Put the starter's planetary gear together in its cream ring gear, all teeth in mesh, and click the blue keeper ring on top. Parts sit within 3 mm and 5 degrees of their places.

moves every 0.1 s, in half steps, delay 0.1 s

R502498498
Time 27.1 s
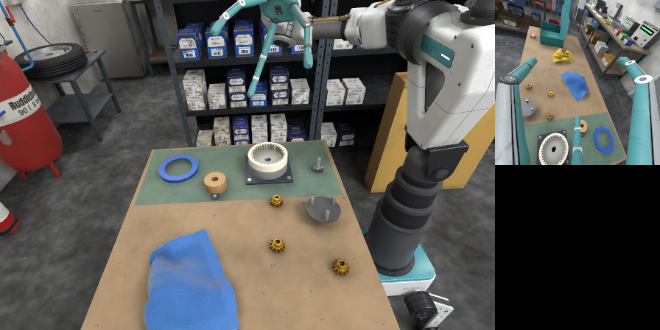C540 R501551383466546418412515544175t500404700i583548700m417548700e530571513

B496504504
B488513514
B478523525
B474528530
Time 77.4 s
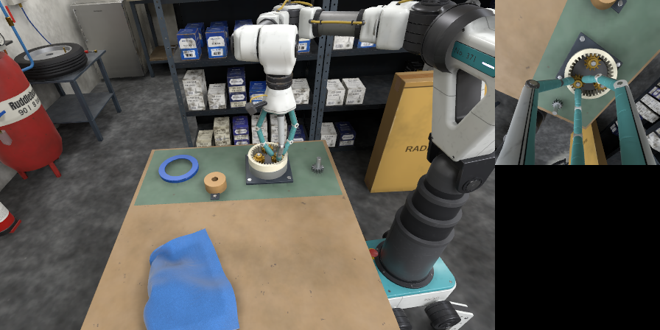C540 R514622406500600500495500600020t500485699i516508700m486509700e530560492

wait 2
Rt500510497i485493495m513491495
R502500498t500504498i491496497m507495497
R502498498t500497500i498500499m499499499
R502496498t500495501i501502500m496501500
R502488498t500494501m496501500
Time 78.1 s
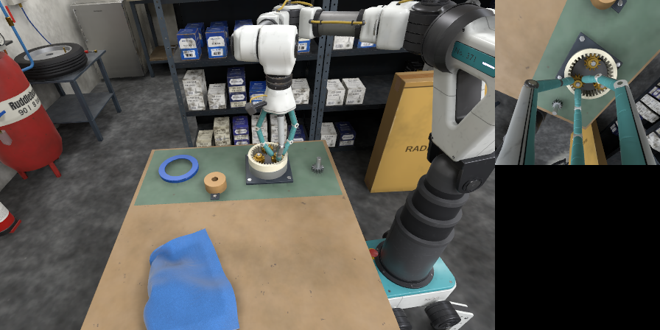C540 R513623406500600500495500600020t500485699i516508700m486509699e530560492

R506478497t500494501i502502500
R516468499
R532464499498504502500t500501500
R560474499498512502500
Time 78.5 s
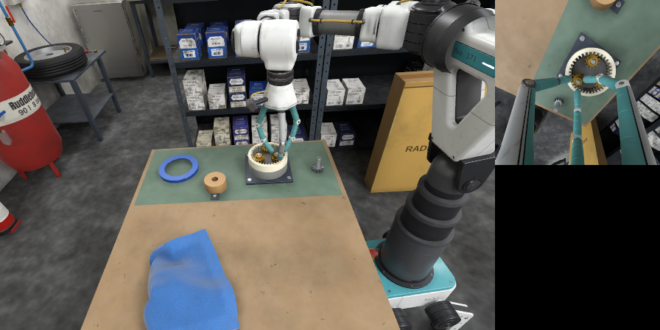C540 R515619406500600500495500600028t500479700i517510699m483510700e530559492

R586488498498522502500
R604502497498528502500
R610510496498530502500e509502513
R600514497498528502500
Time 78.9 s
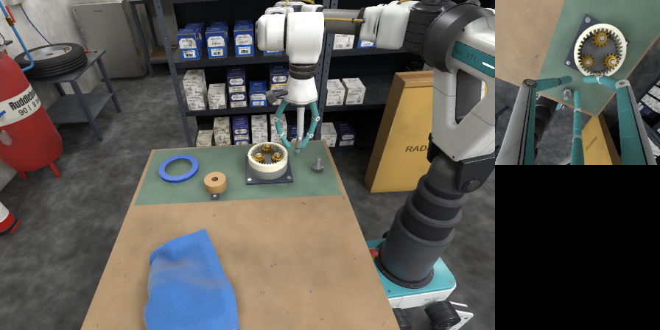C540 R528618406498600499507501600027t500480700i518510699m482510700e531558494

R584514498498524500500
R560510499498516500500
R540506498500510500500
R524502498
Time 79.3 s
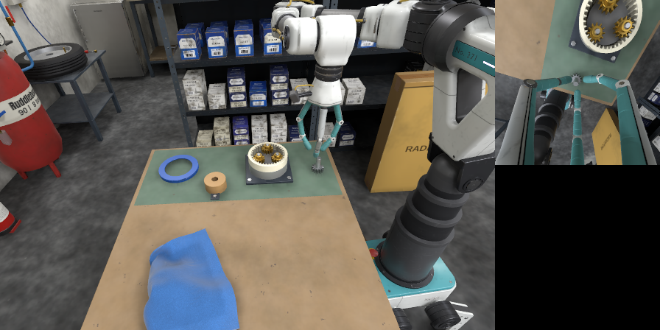C540 R540620406496600498519503598027t500480700i517510699m482510700e531558494

hold
hold
hold
hold
R502520496502500496500t500501500i499499500m501499500
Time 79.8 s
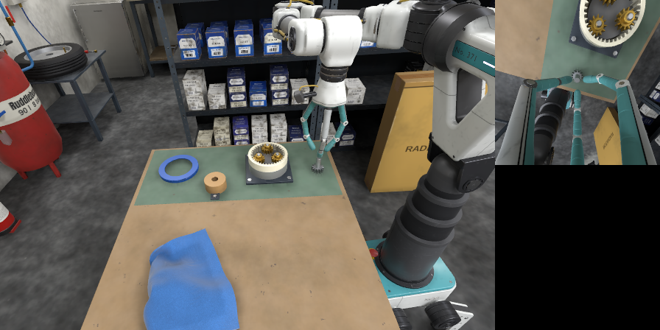C540 R542620406496600498521502598027t500480700i517510699m482510700e531559493

R502540496503500494500m501500500
R502548496
R500538496502500496500
R502526498
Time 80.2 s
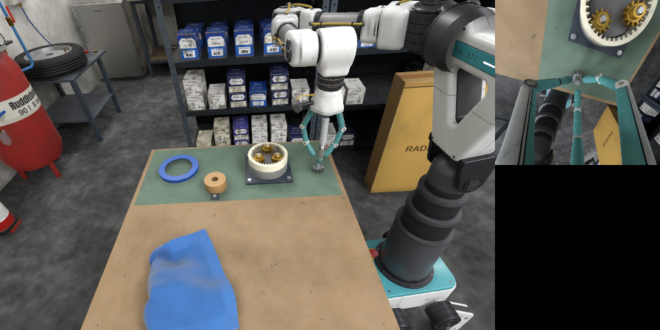C540 R542626406499600500521500598025t500481700i517509699m483510699e530562493

R502514498
R502508498
R502502498
hold
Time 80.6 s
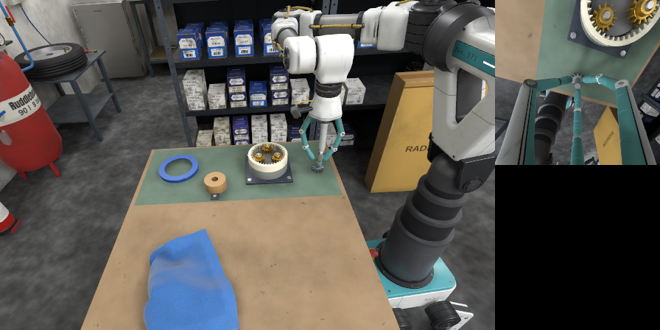C540 R542629406500600500521500598025t500481700i517509699m483510699e531564493

hold
Rt500503500i498499500m502498500
Rt500505500i496498500m504497500
Rt500505500i496498500m504497500
Rt500505500i496498500m504498500
Rt500505500i496498500m504498500
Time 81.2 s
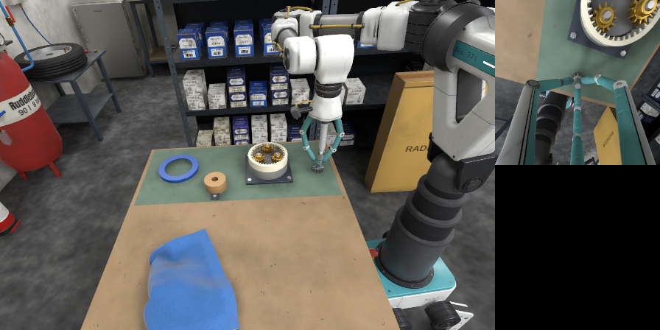C540 R542629406500600500521500598017t500486700i513508699m487507699e531564493

Rt500505500i496498500m504498500
Rt500500499i496497500m501500500
Rt500504498i495497498m505497498
Rt500510496i489493495m512493495
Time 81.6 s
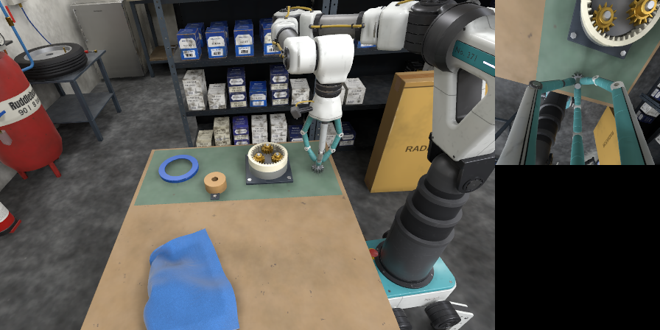C540 R542629406500600500521500598012t500488700i510506700m489507700e531564493

Rt500513495i486492493m516491493
R502496498t500510497i489494495m512493495
R502488498m512492495
R502478498i489493495
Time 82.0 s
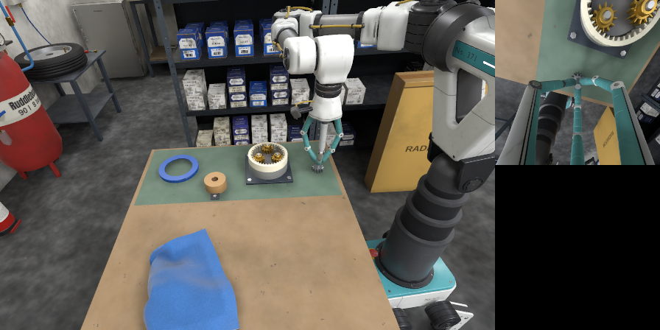C540 R542629406500600500521500598009t500490699i509506699m490506699e531564493

R498458498i488493495m513491495
R488440501500498500500
R464420503500496500500t500511496i487493494m514491494
R436410508500492500500t500512496i485492494m516490493e509452515
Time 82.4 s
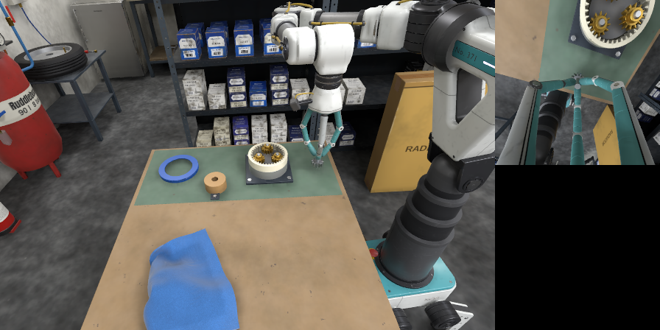C540 R541622406500600500520500598009t500490699i509506699m490506699e530561493

R409416510500490500500t500513495i484491493m517489492
R389430512500488500500
R377452515500488500500
R373472515500488500500
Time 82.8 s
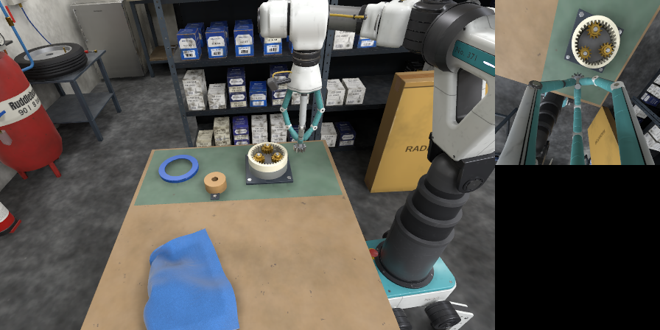C540 R526610408501600500515500599008t500491699i509506699m490506699e531554494

R391494514500490502500
R417512510500492502500
R452522506
R478522502
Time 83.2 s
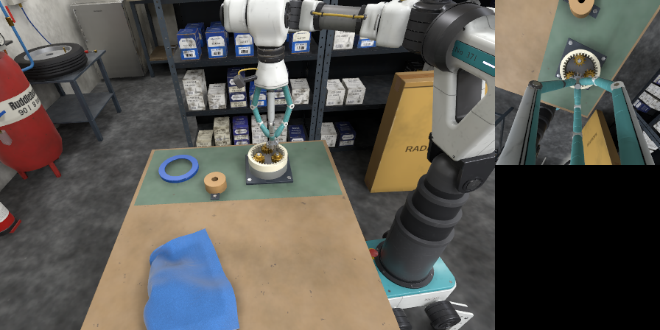C540 R509609410501600500509500600008t500491699i509506699m490506699e531554494

hold
hold
hold
hold
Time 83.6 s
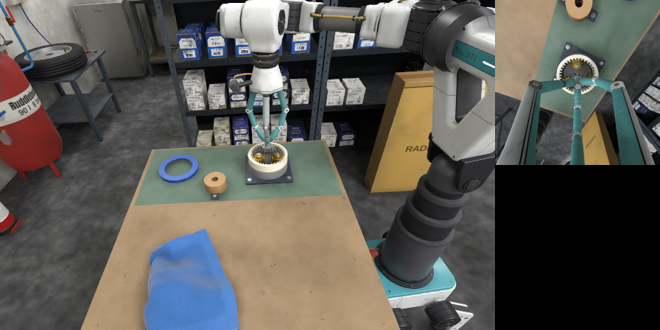C540 R507612410500600500509500600008t500491699i509506699m490506699e531556494

R504500498
R502502496502504498500
R500508496504506496500
R500510496504506496500
R502512496
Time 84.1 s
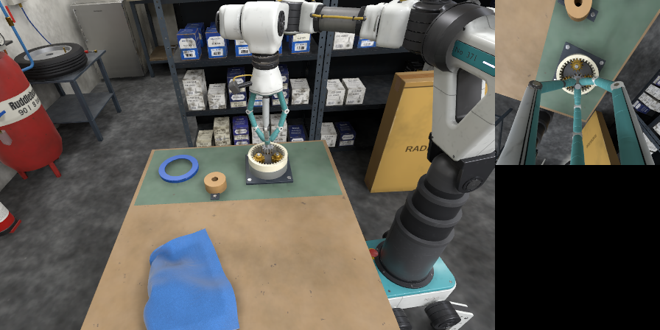C540 R507613410501600500510500599008t500491699i509506699m490506699e530556493

R502510496
R502510498
R502510498
R502512498
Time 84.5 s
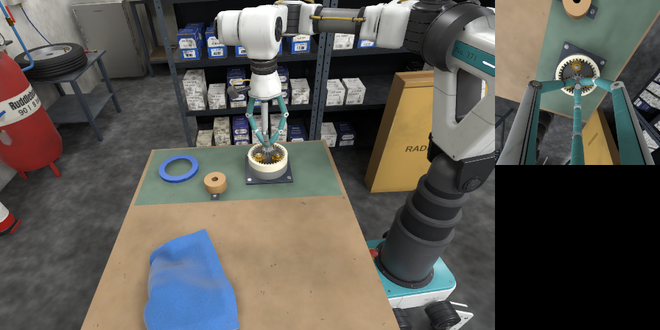C540 R507615410503600501512499599008t500491699i509506699m490506699e530557493

R502512498
R502512498
R502512498
R502510498
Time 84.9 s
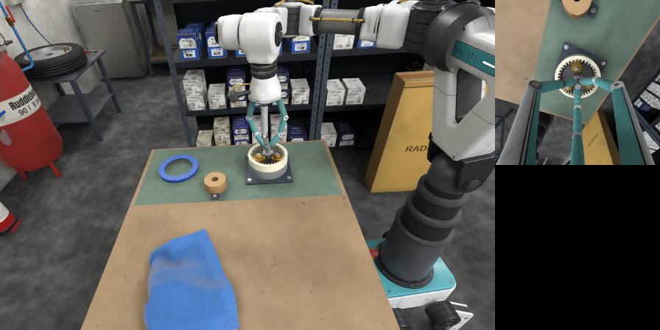C540 R507617410503600501512499599008t500491699i509506699m490506699e530558493

R504506498
hold
hold
hold
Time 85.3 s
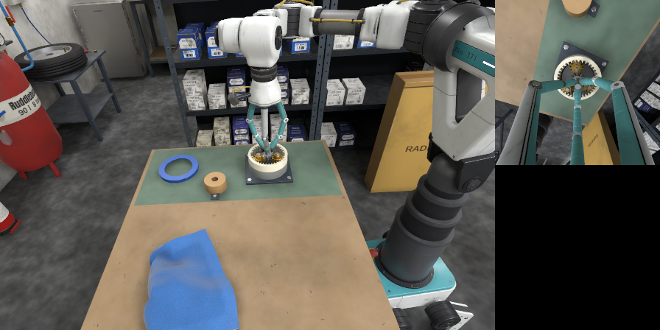C540 R507619410502600501512499599008t500491699i509506699m490506699e530559493

Rt500509497i487493495m513491494
R502498500t500503499i496498498m505497498
R502496500t500499500i501500500m499500500
R502494498t500499500i501501500m499501500
R502484498t500498500i501501500m499501500
R500472498t500498500i502501500m498501500
R486458499t500494500i505502500m496502500e498476498
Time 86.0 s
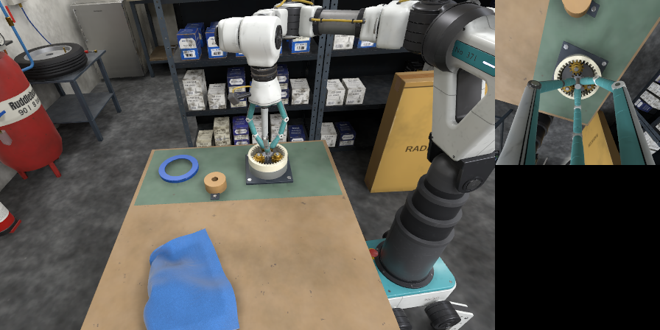C540 R507618410503600501512499599013t500488699i511507699m488507700e530559493

R466452501498502504500t500489500i510505500m491505500
R432460504495510510500t500484500i513508500m487507500
R404476509492520521500t500482501i515509501m485508500
R386494510489526529500t500482501i516509501m485509500
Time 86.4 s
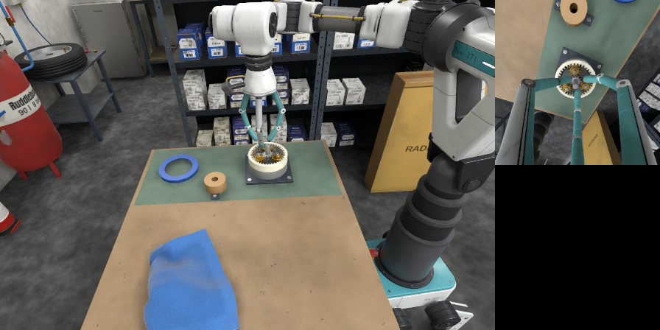C540 R502612410501600500513500599035t500476699i520512699m479512700e530555492

R383506513487530533500t500483500i516509500m485509500
R384516510487532535500t500483500i516509500m485509500
R388520510487532535500t500483500i515509500m484509500
R390524510487532535500t500483500i515509500m484509500
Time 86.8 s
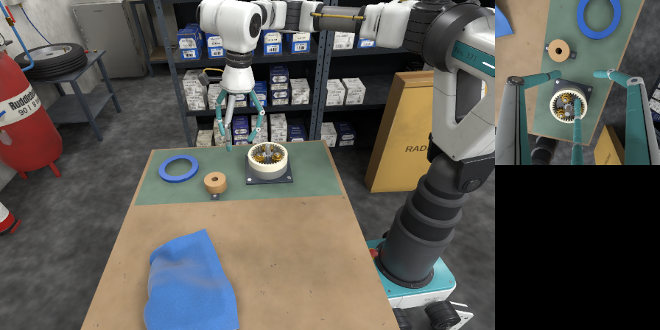C540 R482612412484599495528510596080t500453700i540523700m460523700e531555494

R392528510485532535500t500483500i515509500m485509500
R390530510485532537500t500487500i512507500m488507500
R390532508485530537500
R398530507489526531500i503501499e497520494
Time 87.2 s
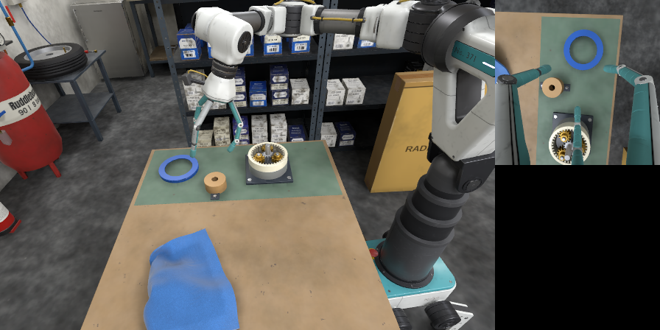C540 R462616413464593492542524588124t500431700i559535700m441534700e532559496

R412526504490522525500
R436520502494516519500
R458514502495510512500
R478506502
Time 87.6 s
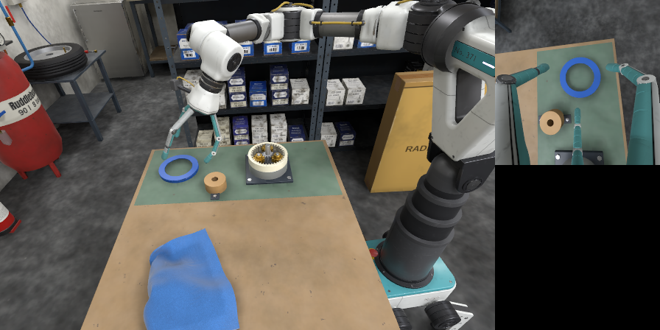C540 R445621414450586492549536580130t500429700i562536699m438536700e531562494

hold
R500498498500500502500
hold
hold
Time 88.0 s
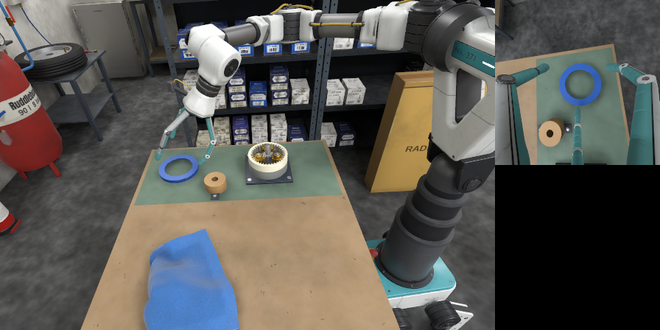C540 R442622415447585492549538578130t500429700i562536699m438536700e531563494

hold
R496504498503500490500
R490510497504500480500
R484514495505500465500
R483518493506500459500
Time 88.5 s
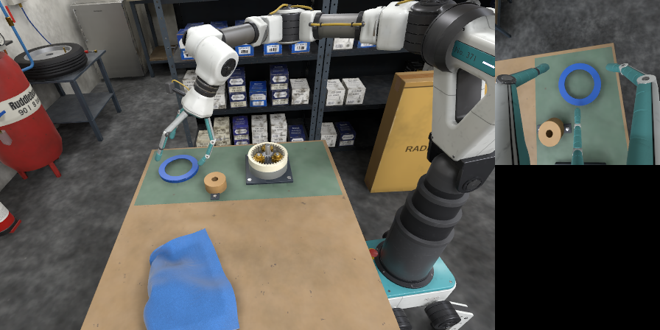C540 R442623415451587493551535579130t500429700i562536699m438536700e530563492

R483518493506500453500
R485520493508500453500
R486522495508500453500
R488524495508500453500
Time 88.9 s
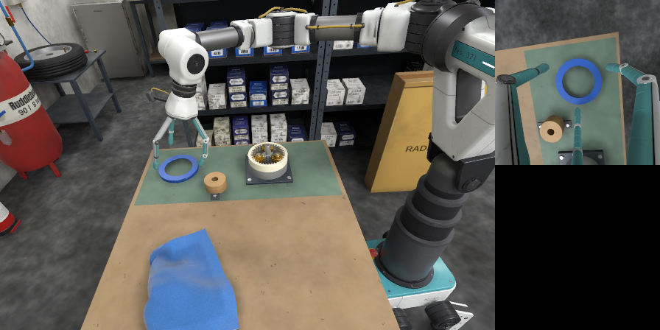C540 R440627415474596496557519580130t500429700i562536699m438536700e523562479

R492526497505500461500
R496528496503500472500
R500528498
R502526500
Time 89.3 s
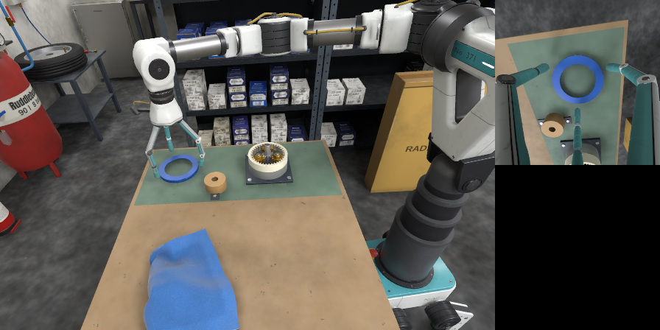C540 R439632414497600499560502580130t500429700i562536699m438536700e517562463

R502520500
R502514500
hold
hold
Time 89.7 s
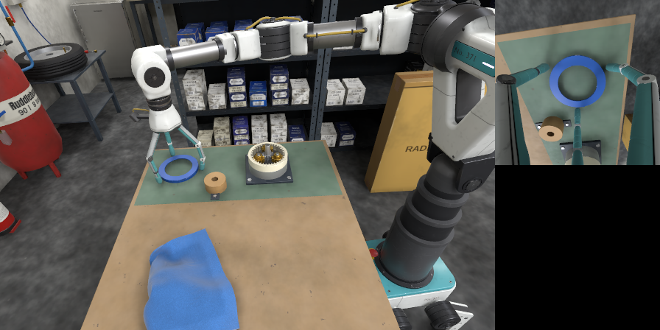C540 R439636414500600500560500580130t500429700i562536699m438536700e517563461

hold
Rt500504499i494497500m504498499
Rt500510500i490494501m509495500
Rt500511500i489494500m510494500
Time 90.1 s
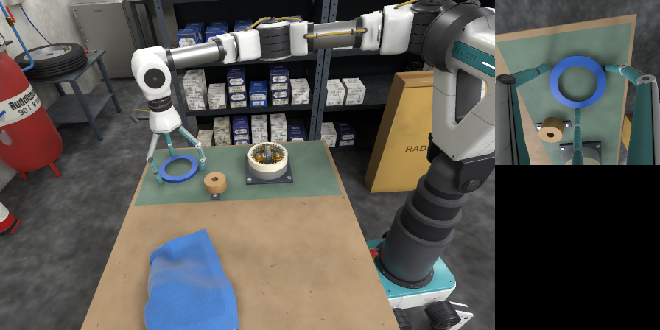C540 R439637414500600500560500580125t500431699i559534699m440535699e516564461

Rt500513500i489494500m511493500
Rt500508500i490494500m511493500
Rt500527498i465480497m537478497
Rt500546492i442466486m560465486
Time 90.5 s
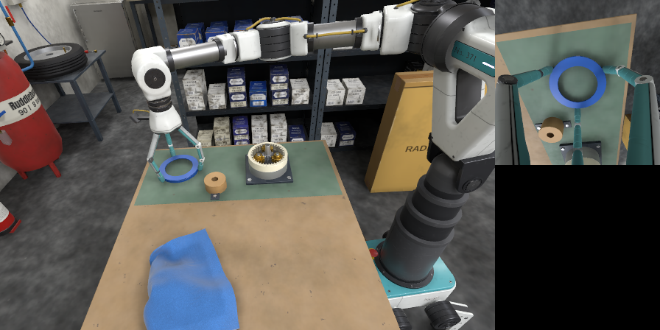C540 R439637414500600500560500580113t500439699i554531699m444533699e517564461

Rt500553490i434462481m568460481
R504494500
R504484500t500550491i434462480m568458480
R508468499
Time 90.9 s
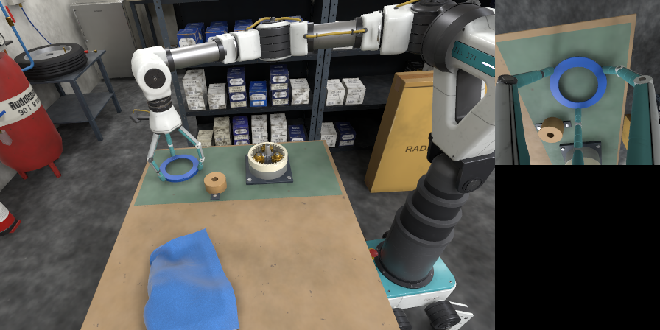C540 R439636414500600500560500580110t500442699i553531699m445534699e517564461

R516450497
R538434495
R568422494
R596420493i433463481m567458481
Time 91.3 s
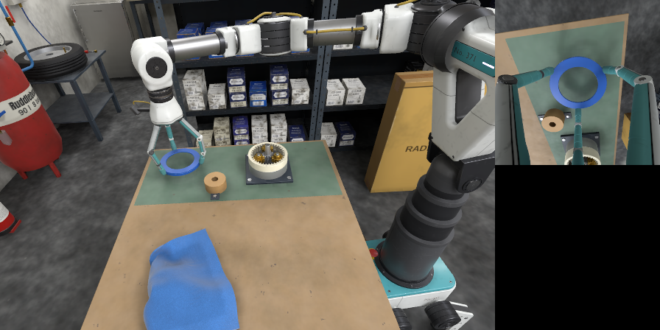C540 R443629414499600500560500580110t500442699i553531699m445534699e517561463

R616426492
R626438491
R632446490
R636454490
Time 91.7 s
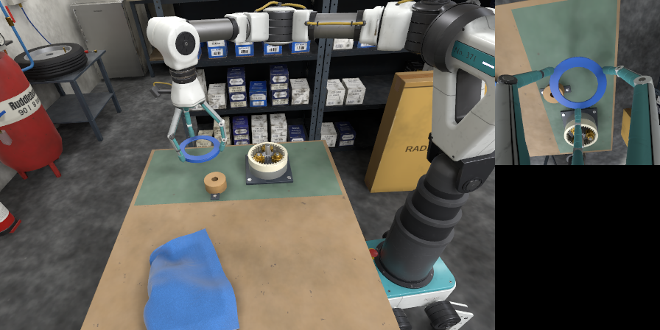C540 R460618413498600500560501580110t500442699i553532699m444534699e521558476

R640462489
R640468489
R642476489i434463480m567460481
R642486489
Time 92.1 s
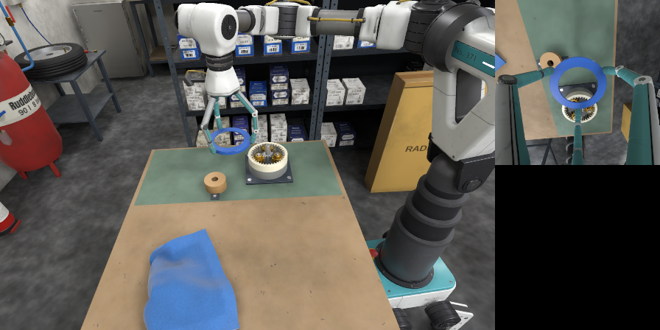C540 R482612412498600500560501580110t500442699i553532699m444534699e526557486

R642498489
R620516491
R582538493
R544548496i433464480e511520515
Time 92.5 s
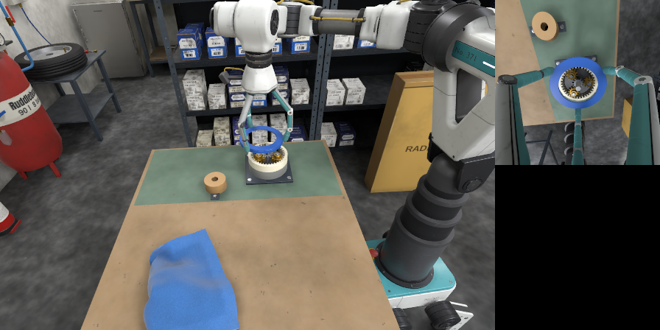C540 R504612410498600500560501580110t500442699i553532699m445534699e530558492

R518546496
R506534497
R504522498500500498500
R502512498
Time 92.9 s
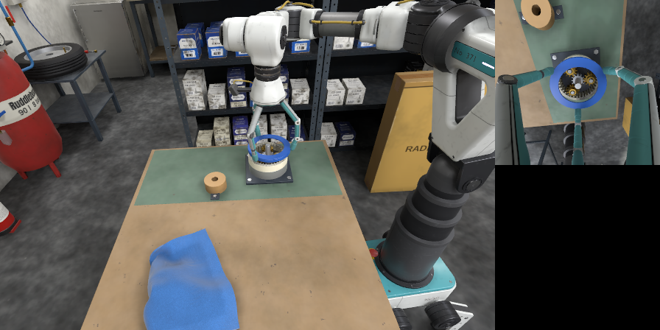C540 R507619410499600500560500580110t500442699i552532699m444534699e531561494

hold
hold
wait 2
R498500498502500498500
R494502497504500498500
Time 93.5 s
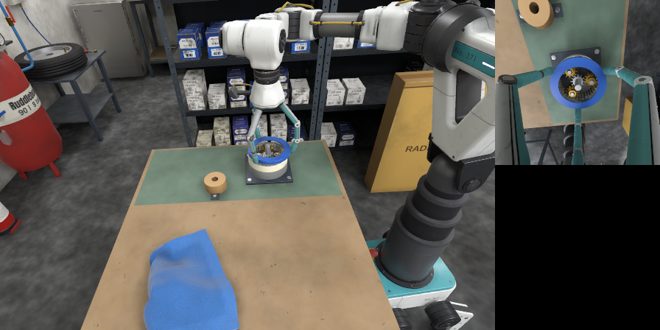C540 R507621410500600500560500580110t500442699i552532699m444534699e531562494

R494506497
R498508496502500498500
R502510498
R502512498
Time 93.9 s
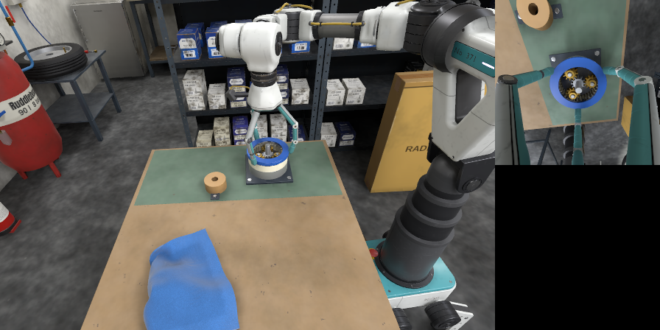C540 R506622410501600502560498580110t500442699i552532699m444534699e530562493

R502512498i433465480m568461481
R502512498
hold
hold
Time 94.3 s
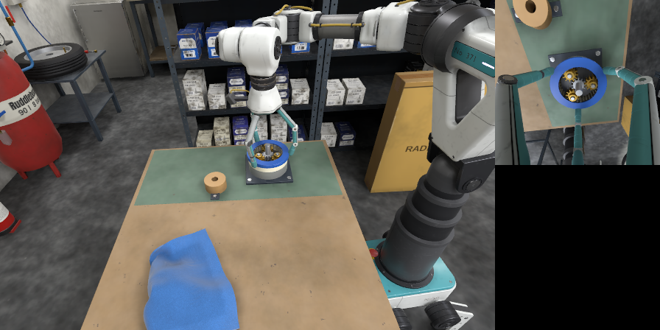C540 R506624410502600501560498580110t500442698i552533699m444534699e530563493

hold
R502508498
R502516498
R502522500
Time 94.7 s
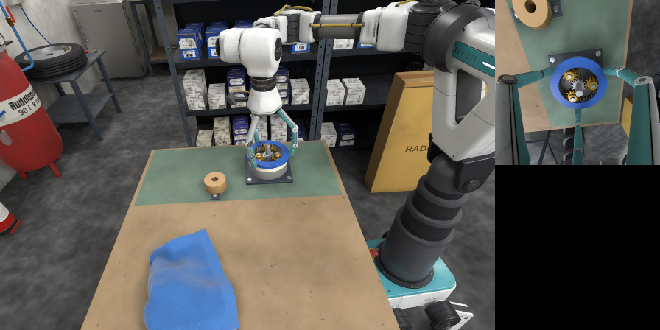C540 R506624410501600502560498580110t500443698i552533699m444535699e530563493

R502528500
R502530500t500549491i436460481m567458482
R502530500
hold
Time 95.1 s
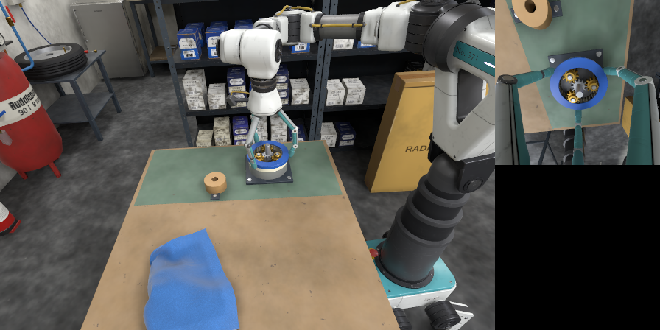C540 R506625410501600501560498580110t500443698i553533699m444535699e530564493

hold
R502518500
R504506500
R504498500
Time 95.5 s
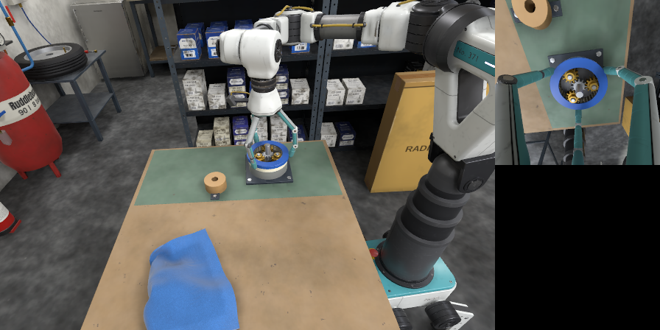C540 R506625410501600501560498580110t500443698i553533699m444535699e530564493

R504490500
R504490500
hold
hold
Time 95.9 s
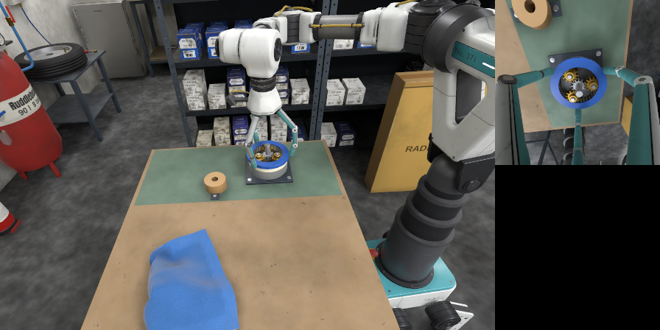C540 R506624410502600502560498580110t500443698i553532699m444534699e530564493

R504494500t500538495i450470490m552468491
R504496500t500513499i482490499m518489500
Rt500499500i501500500m499500500
R502494498t500499500i501501500m499501500
R502484498t500499500i501501500m499501500
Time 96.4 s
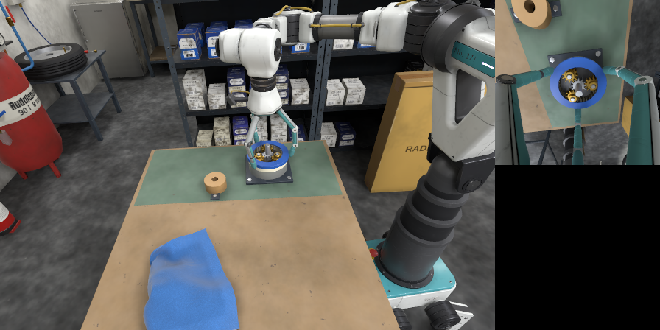C540 R506624410502600502560498580113t500441698i554532699m443535699e530564493

R502472498t500499500i501501500m499501500
R504456498500500504500t500495500i504502500m496502500
R506442499499500508500t500487501i509504500m491504500
R512430501495500516500t500489501i507503500m494502500
